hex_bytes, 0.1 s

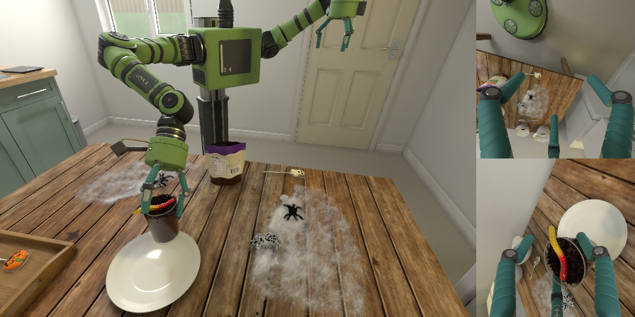R -163 333 332, -11 68 -73, -81 36 46, 77. L 329 96 853, 0 100 0, 84 0 54, 102. Camera 1253, 0 53 85, 100 0 0

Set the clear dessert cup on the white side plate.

80E82C8C38317E47D1567800800800800800800000
